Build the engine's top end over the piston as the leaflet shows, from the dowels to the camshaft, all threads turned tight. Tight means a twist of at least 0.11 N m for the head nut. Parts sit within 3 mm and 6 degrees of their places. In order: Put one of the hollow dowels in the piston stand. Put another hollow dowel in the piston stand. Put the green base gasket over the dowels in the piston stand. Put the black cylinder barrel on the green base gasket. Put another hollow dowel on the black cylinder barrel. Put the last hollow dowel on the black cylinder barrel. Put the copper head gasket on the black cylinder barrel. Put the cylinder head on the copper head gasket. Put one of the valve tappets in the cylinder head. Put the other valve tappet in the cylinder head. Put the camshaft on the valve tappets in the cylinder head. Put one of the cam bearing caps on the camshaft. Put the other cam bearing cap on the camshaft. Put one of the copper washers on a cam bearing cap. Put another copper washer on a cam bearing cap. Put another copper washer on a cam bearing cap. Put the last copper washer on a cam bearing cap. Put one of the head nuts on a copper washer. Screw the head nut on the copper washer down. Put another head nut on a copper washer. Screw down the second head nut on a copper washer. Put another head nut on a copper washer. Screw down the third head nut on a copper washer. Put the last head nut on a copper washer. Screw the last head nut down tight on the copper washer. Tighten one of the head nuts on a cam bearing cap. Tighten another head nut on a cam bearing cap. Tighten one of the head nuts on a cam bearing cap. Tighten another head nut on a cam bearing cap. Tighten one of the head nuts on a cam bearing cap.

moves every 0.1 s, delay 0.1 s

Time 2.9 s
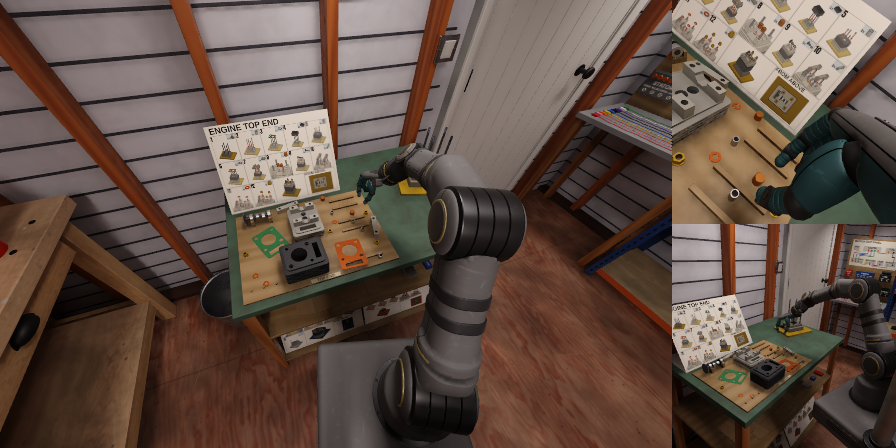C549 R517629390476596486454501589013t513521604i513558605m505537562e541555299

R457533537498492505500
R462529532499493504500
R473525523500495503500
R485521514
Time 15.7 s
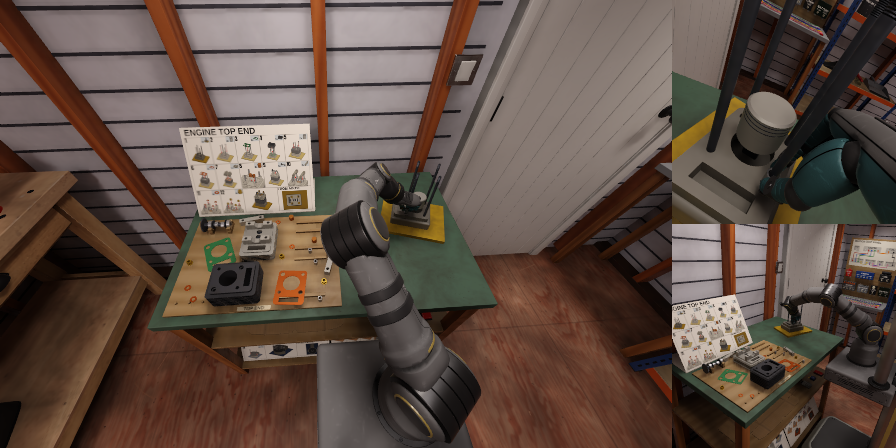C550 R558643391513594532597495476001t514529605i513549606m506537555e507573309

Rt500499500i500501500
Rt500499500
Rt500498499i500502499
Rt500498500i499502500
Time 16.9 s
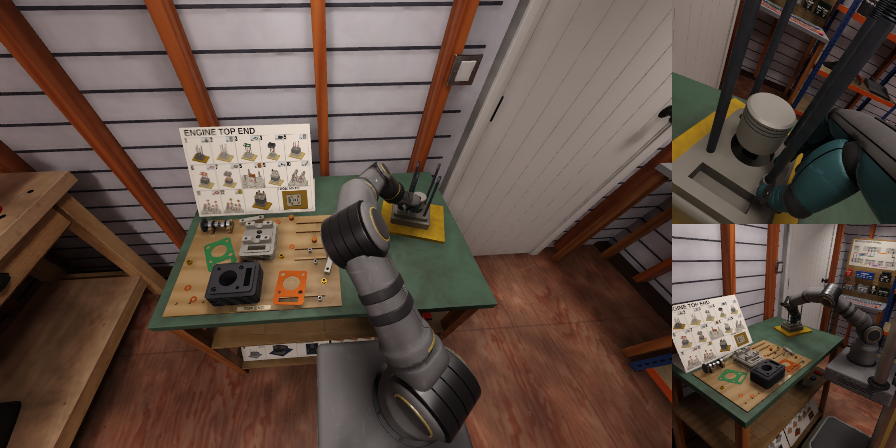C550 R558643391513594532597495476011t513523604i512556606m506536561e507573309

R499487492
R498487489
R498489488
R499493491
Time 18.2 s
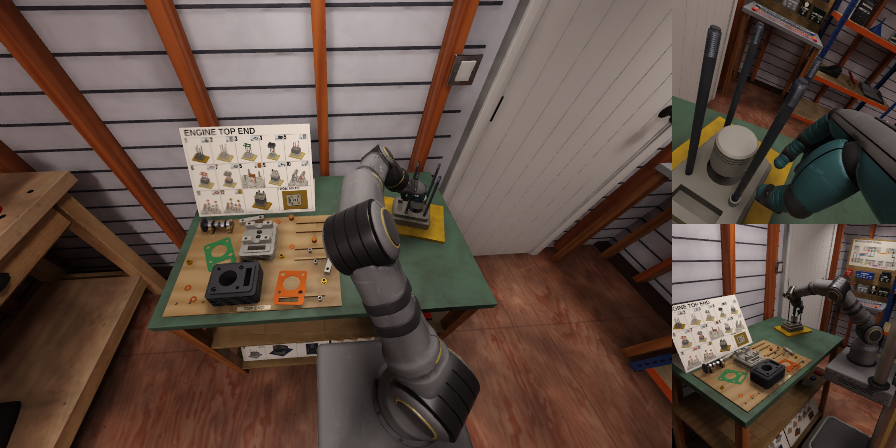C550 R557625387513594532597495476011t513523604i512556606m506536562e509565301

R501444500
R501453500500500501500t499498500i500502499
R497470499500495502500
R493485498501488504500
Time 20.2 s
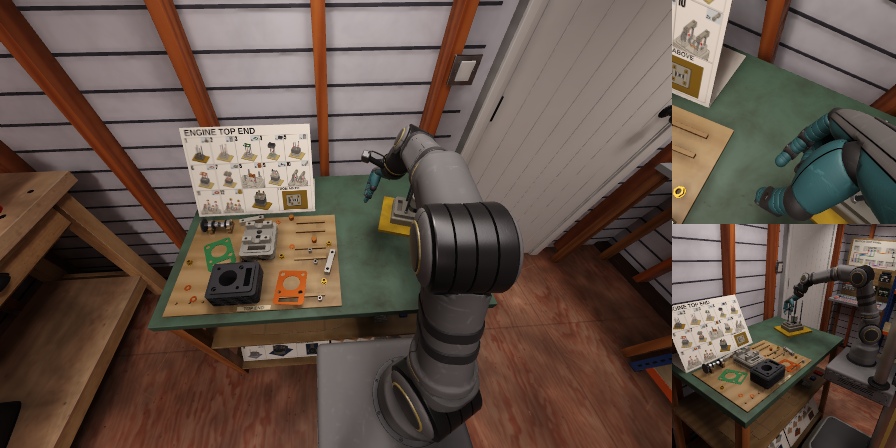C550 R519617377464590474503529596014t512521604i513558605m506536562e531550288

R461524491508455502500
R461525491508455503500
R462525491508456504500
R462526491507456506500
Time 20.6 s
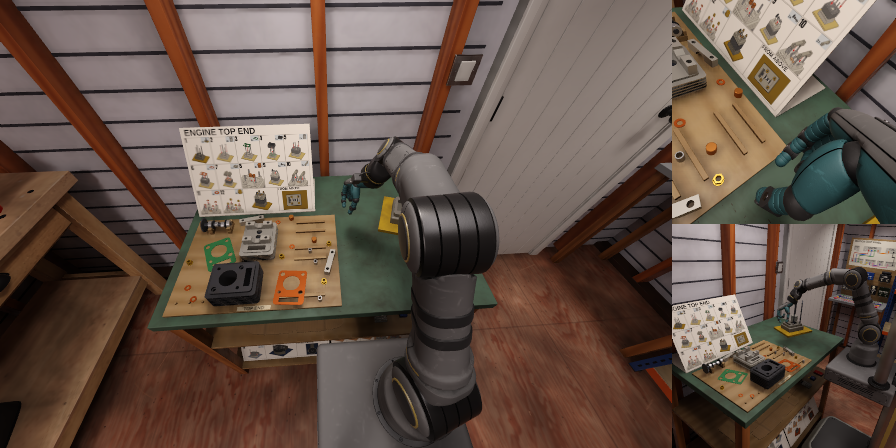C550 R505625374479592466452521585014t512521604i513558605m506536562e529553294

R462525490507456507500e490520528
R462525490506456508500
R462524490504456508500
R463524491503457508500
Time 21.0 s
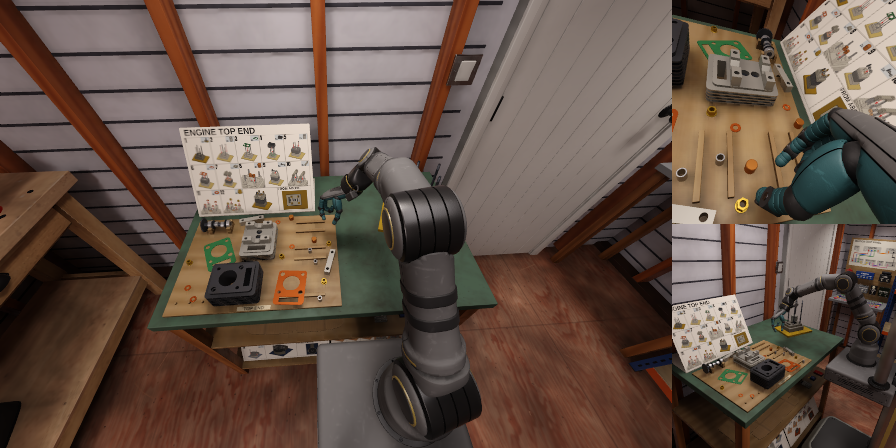C550 R492634370491594466414510550014t512521604i513558605m506536562e526559303

R468521492501461506500
R473518493501468505500
R482517496500479503500
R490517498500489501500
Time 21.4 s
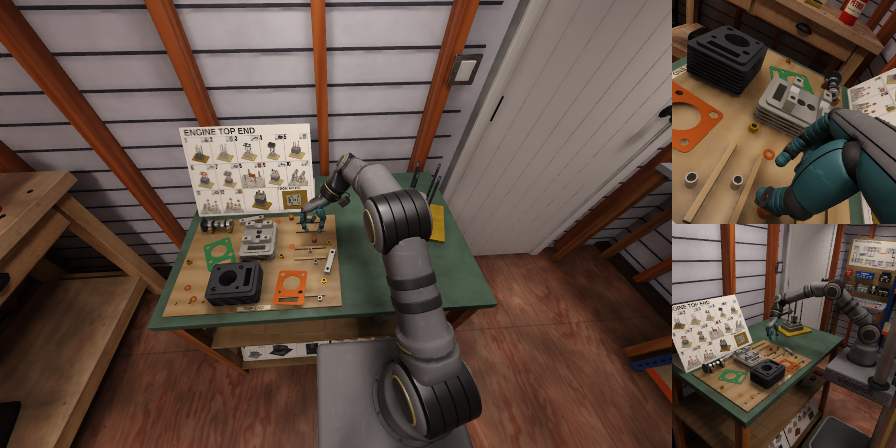C550 R481642367500594466400502504014t512521604i513558605m506536562e522570313

R497512499500496500500
R500506499
R501501500
hold
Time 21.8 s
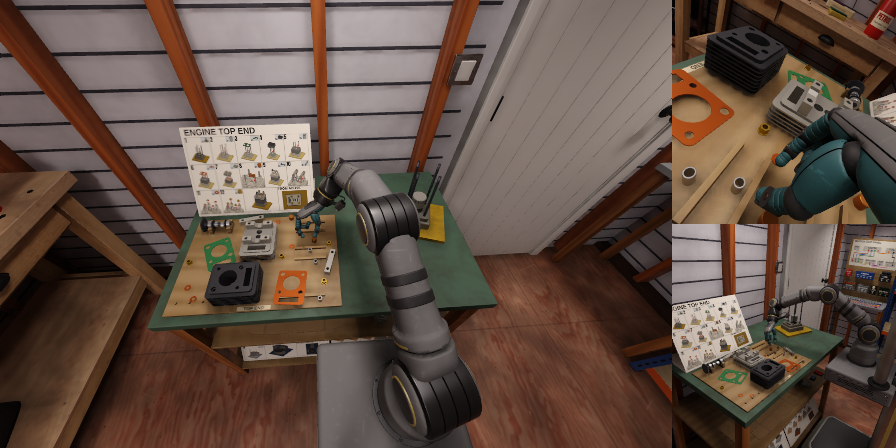C550 R478647366503594466400501494014t512521604i513558605m506536562e520575316

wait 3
R501499500
hold
hold
R502505494
R502511488500499501500
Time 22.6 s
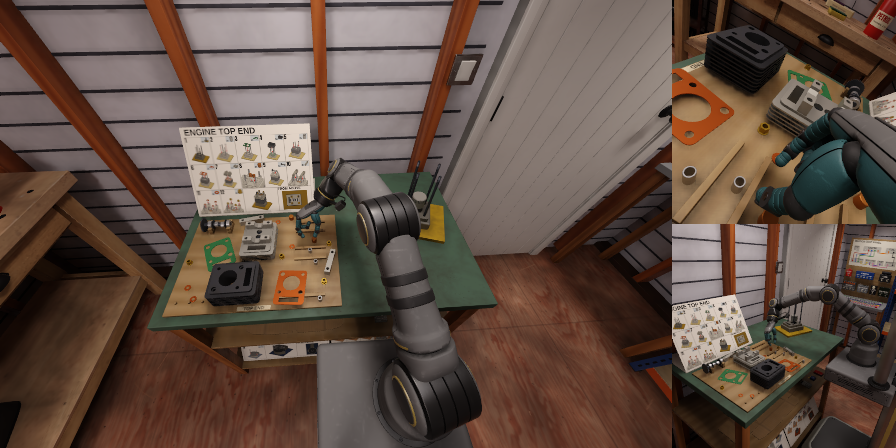C550 R478647366503594466400501494014t512521604i513558605m506536562e520574316

R502515484
R502517485
R502517489
R502516495
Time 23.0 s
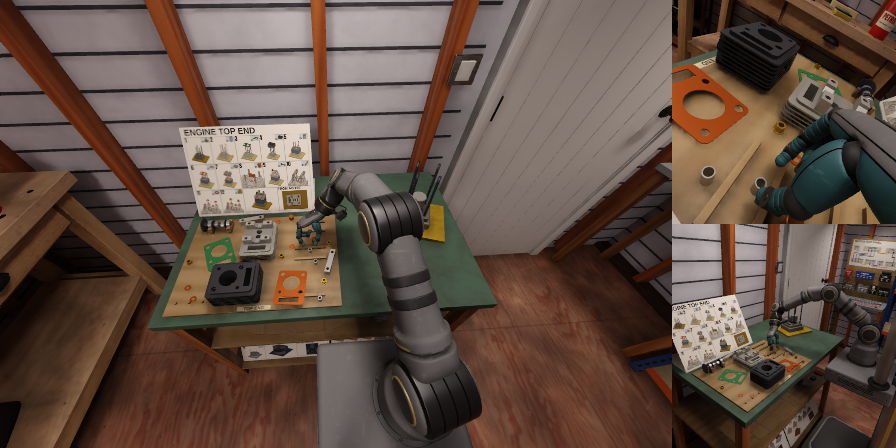C550 R479652361502594466400500493014t512521604i513558605m506536562e521573315

R501513498
R501510500
hold
hold
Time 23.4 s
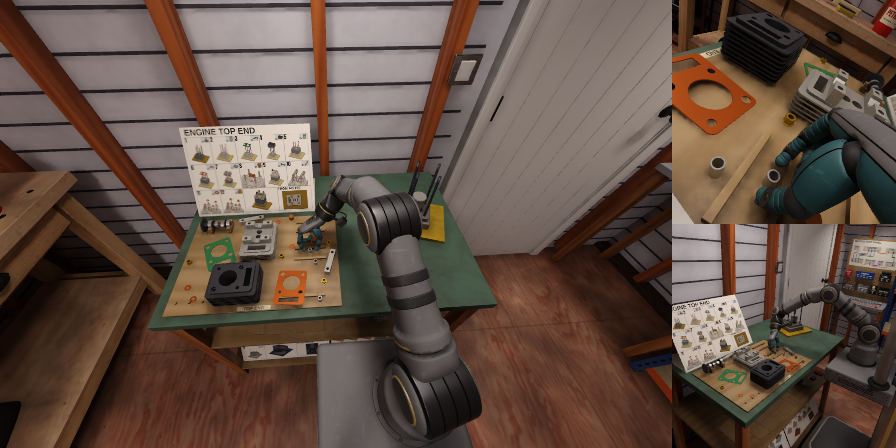C550 R479657361502594466400500493014t512521604i513558605m506536562e521574316

hold
Rt500503500i500499500
Rt500506500i500497500
hold
Rt500505500i500497500
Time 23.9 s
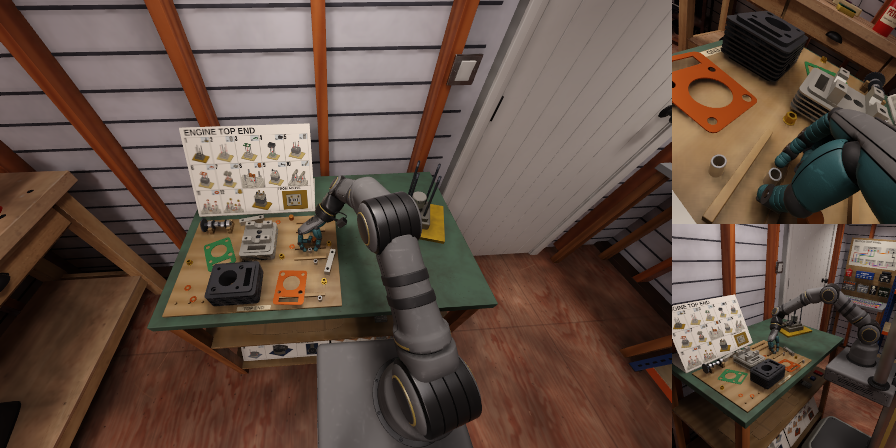C550 R479657361502594466400500493010t512524604i513556605m506536562e521574316

Rt500504500i500497500
Rt500504500i500497500
Rt500504500i500496500
Rt500504500
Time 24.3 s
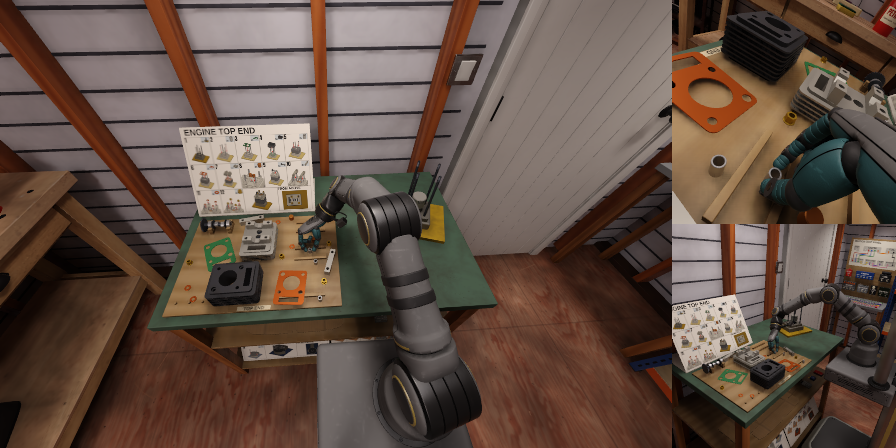C550 R479657361502594466400500493003t513529605i513553605m506536562e521574316

Rt500505500i500496500
Rt500503499i500498499
Rt501507497i501493498m500500498
Rm500500497
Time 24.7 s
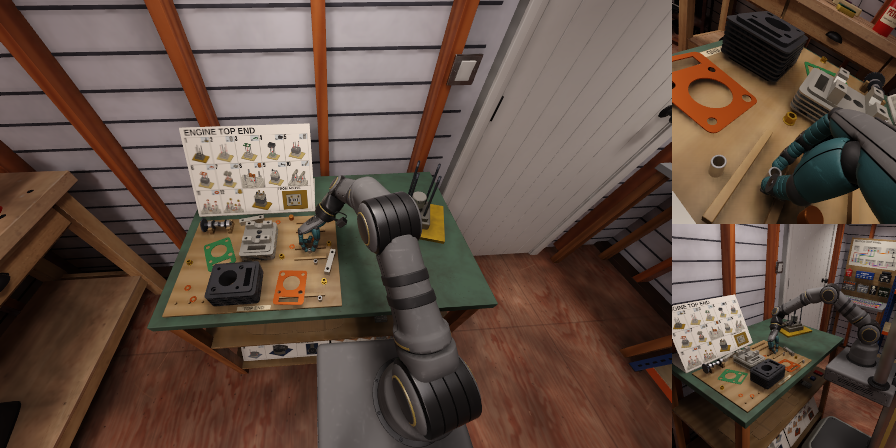C550 R479657361502594466400500493001t513531605i513552605m506536562e521574316

Rt500508498i501492498
Rm500500497
Rm500500497
Rt501508497
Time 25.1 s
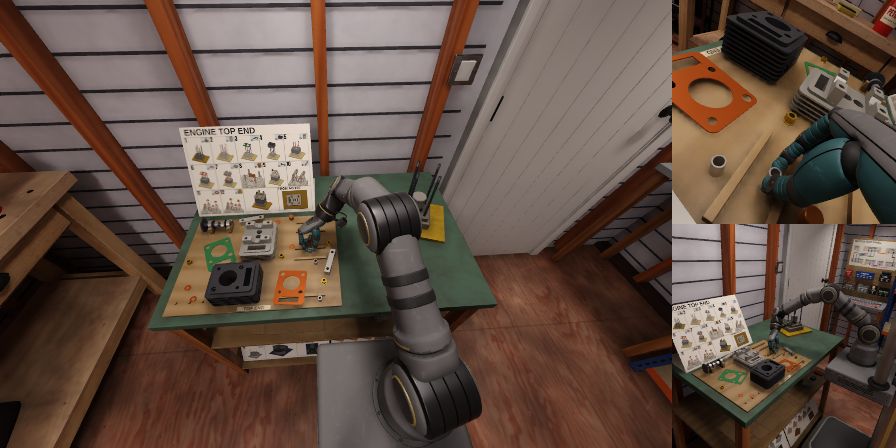C550 R479657361502594466400500493000t512531605i513551605m506536559e521574316

Rm500500497
hold
R500499500
R500494500t501507498i501493498m500501498
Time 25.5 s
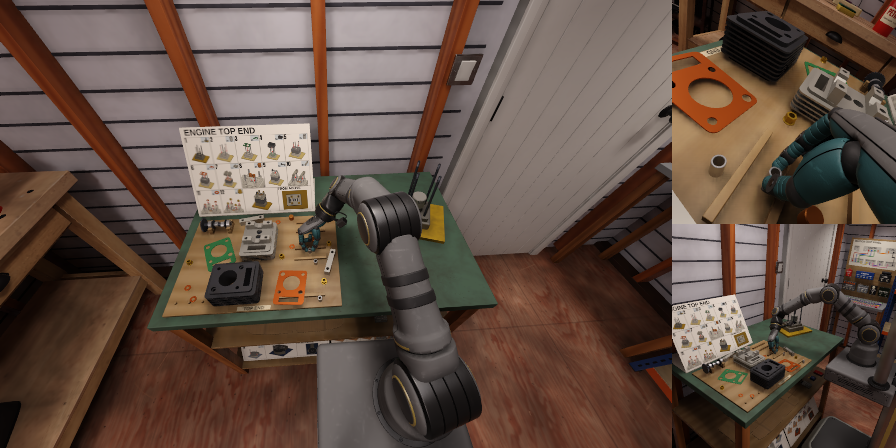C550 R479657361502594466400500493000t513532604i513551605m506537556e521574316

R501488500t501506498
R503481501500501500500i501494498
R507478503500503500500
R518475508500509501500
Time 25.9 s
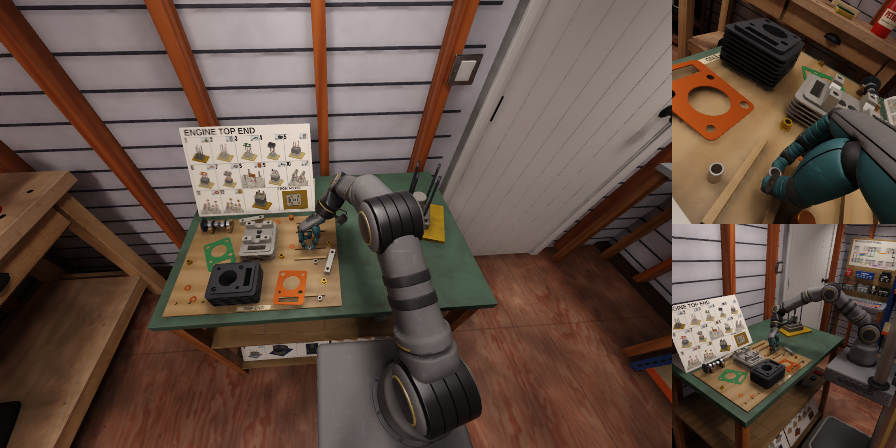C550 R479653361502594466400500494001t513531604i513551605m506538554e521572315

R531473512500516501500
R545468518500524501500e519478485
R554463521500529501500e520477482
R559461523500531501500
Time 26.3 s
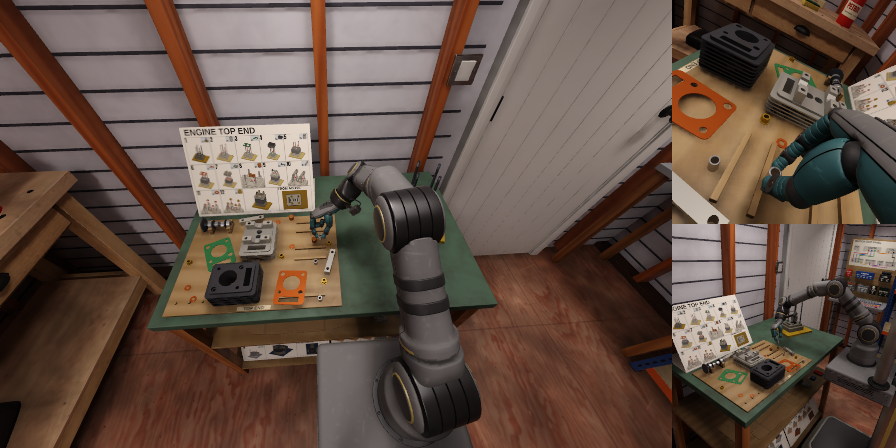C550 R490643365494594467401499515001t513531604i513551605m506538554e526566311

R561460523500532501500
R560459523500532501500
R560459523500533501500
R560459523500533501500
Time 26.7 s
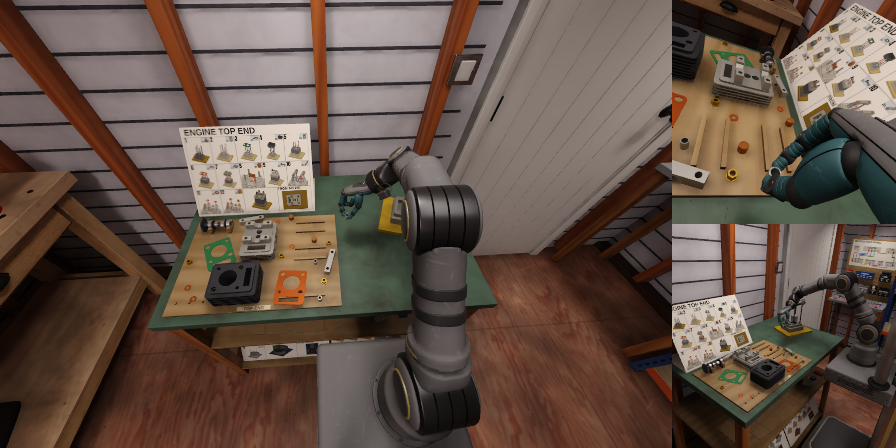C550 R510629374481594472414498551001t513531604i513551605m506538554e533559304

R560460523500532500500
R560460523501532500500
R560460523501532500500
R560459523501533501500
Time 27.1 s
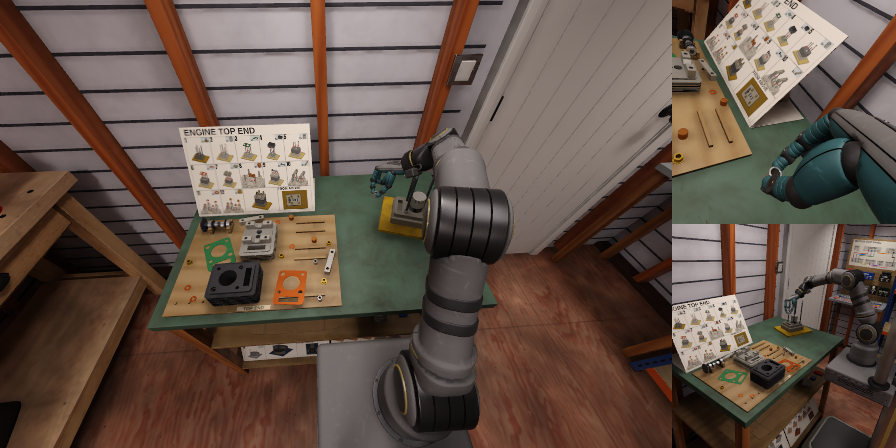C550 R531615382471594482441497580001t513531604i513551605m506538554e538556300

R559460523501533500500
R559464523501533500500
R559470523501532500500
R560480523501533500500
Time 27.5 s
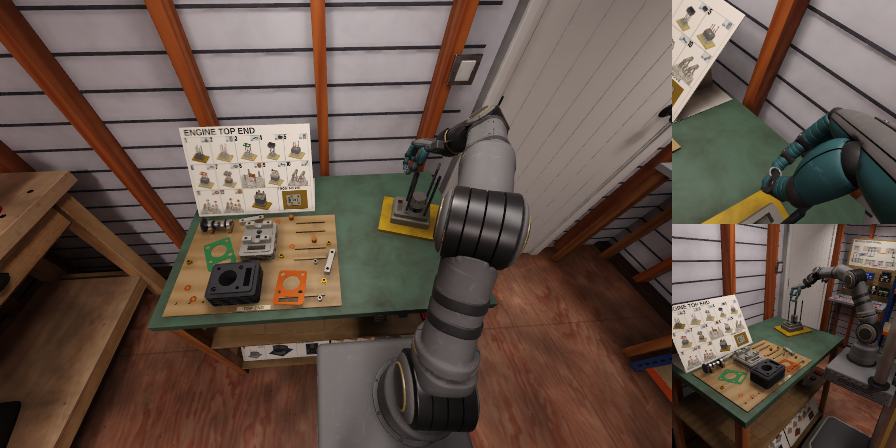C550 R551601391466594496477496597000t513531604i513551605m506538554e542555298

R560490523501533500500
R553496521501530500500
R543500517501524500500e502509513
R527506511501515499500
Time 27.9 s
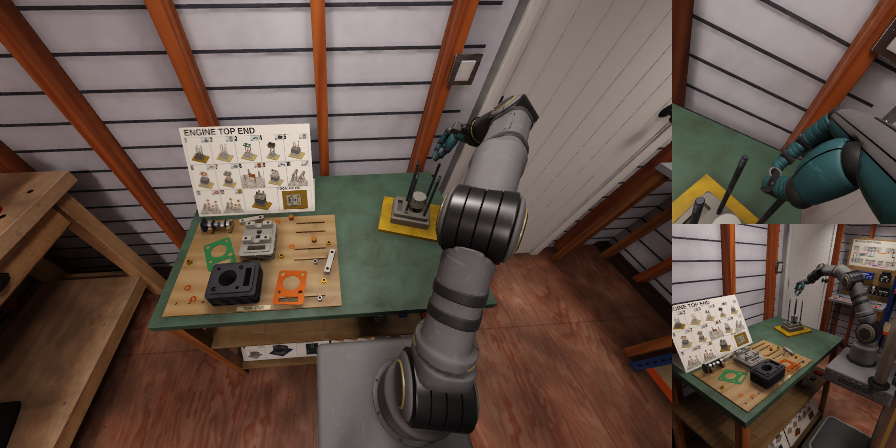C550 R571597399466594509514496599000t513531604i513551605m506538554e544558302

R513512506501508499500
R504511502
hold
hold
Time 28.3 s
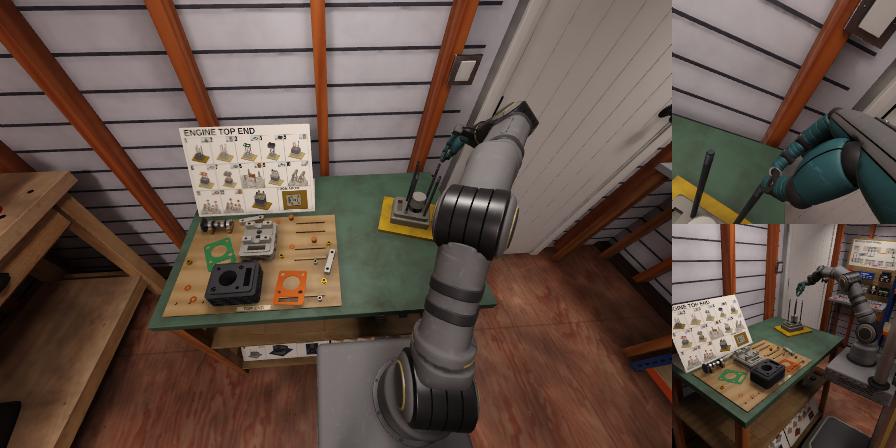C550 R577600401468594513525495597000t513531604i513551605m506538554e544559304

R500500500
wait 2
R500502501499500500500
R499504502
R499505502
R499505501
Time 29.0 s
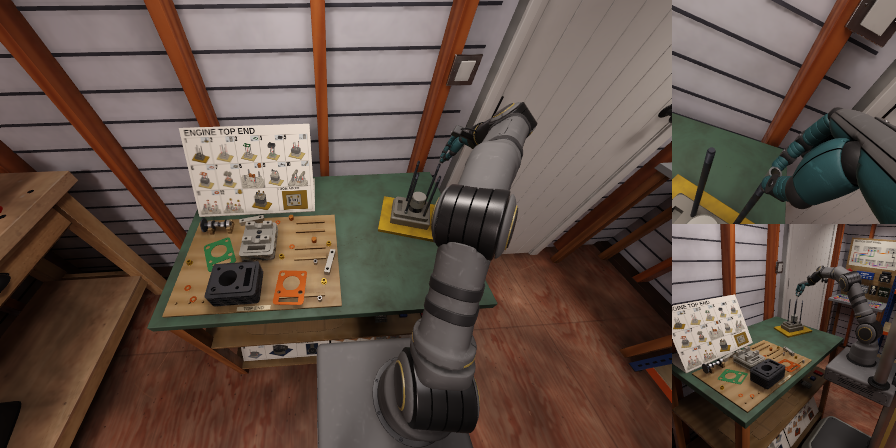C550 R576601402468594513525495597000t513531604i513551605m506538554e544559304

R500505500
R500505500
hold
hold
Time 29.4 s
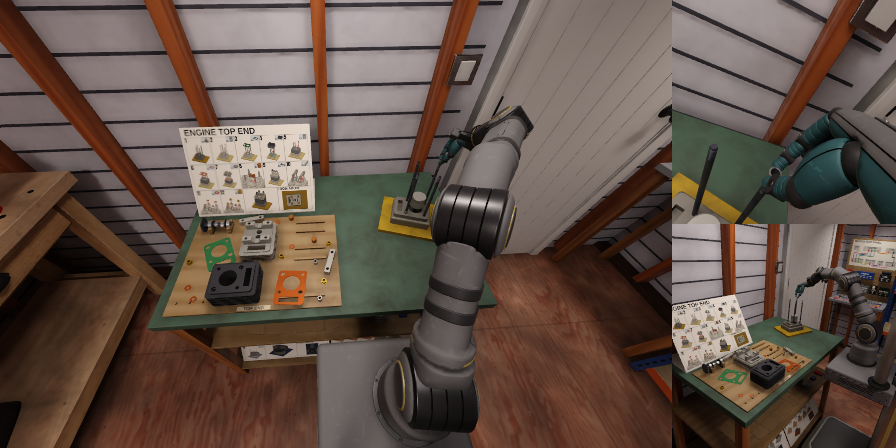C550 R576603402468594513525495597000t513531604i513551605m506538554e544560305

hold
hold
R501509500
R500520500
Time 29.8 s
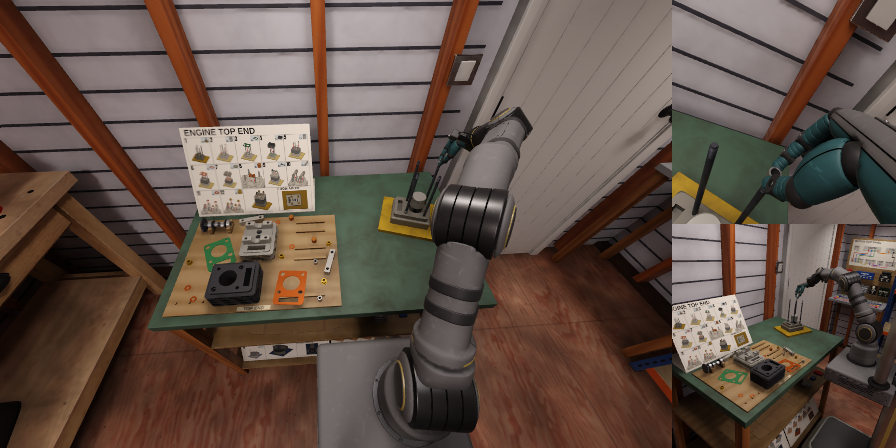C550 R576603402468594513525495597000t513531604i513551605m506538554e544560305

R500531500
R500536500t500505498m500500501
R500539500
R500540500
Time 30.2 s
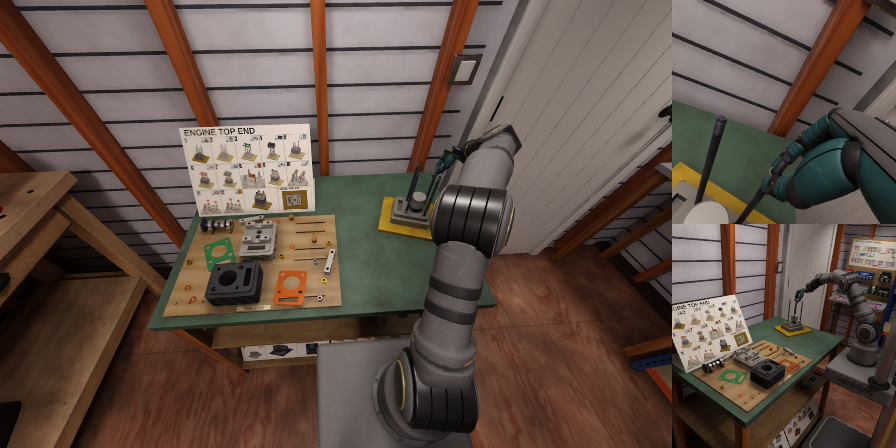C550 R576614402468594513525495597001t513531604i513551605m506537554e544560305

R500541500
R500541500
R501540500
R501539500
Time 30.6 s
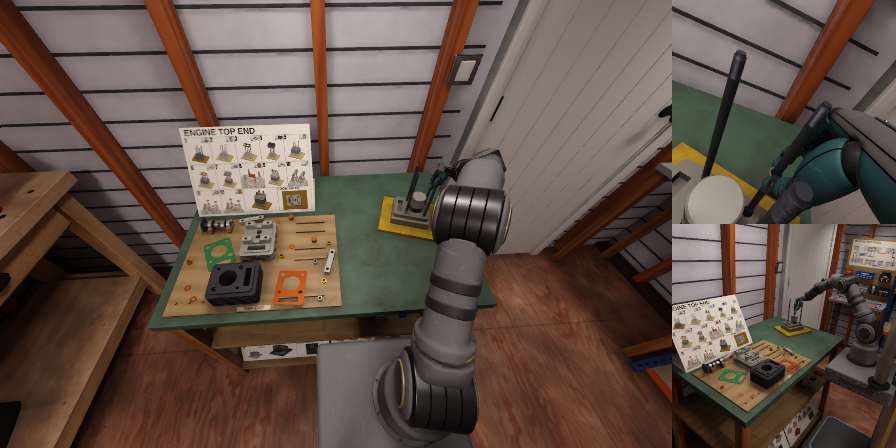C550 R576628402468594513525495597001t513531604i513551605m506537555e546562308

R500533500
R500527500
R500519500
R500515500e500506506
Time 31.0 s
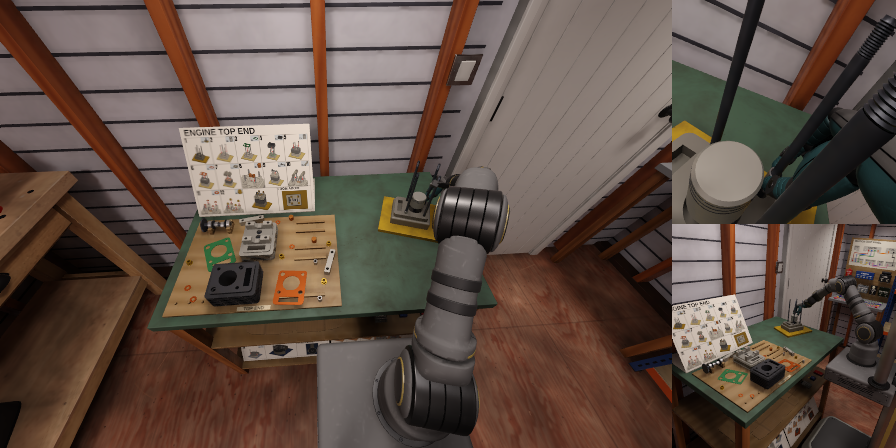C550 R576640402468594513525495597001t513531604i513551605m506537555e548565310

R500509500
hold
R500501500
hold
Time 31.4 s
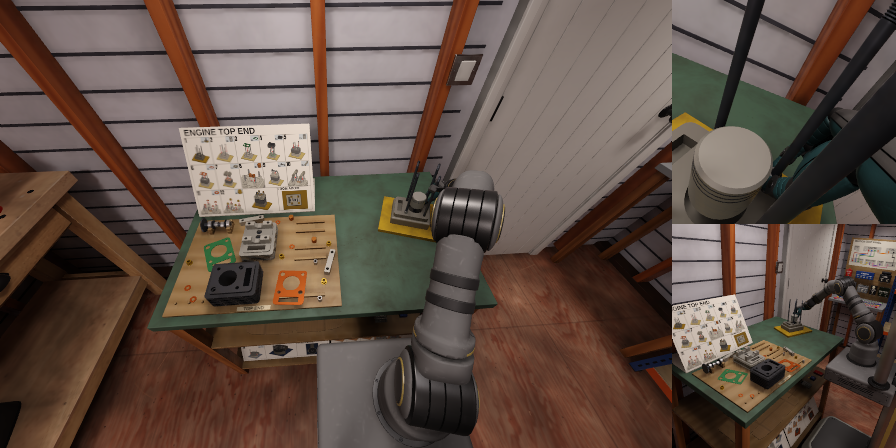C550 R576643402468594513525495597001t513531604i513551605m506537555e548567312

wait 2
Rt501504499i501495499
Rt500501500i500498500
Rt500499500i500501500
Rt500499500i500501500
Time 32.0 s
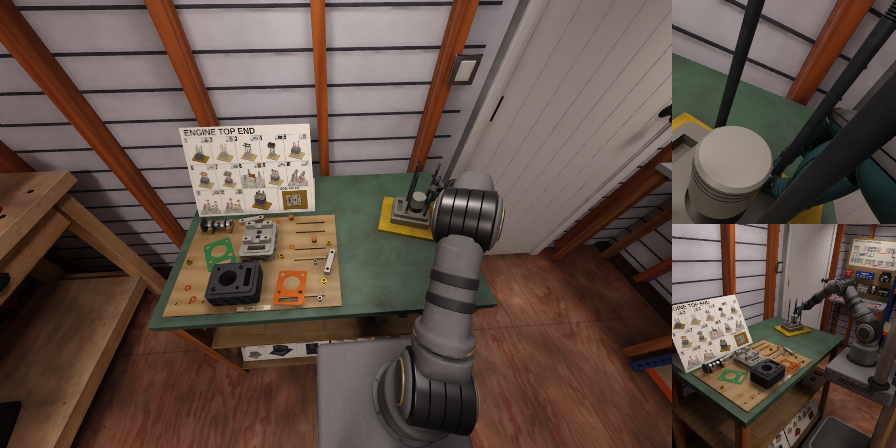C550 R576643402468594513525495597002t513530604i513552605m506537555e548567312

Rt500498500i500502500
Rt500498500i500503500
Rt500497500
Rt500496500m500500502
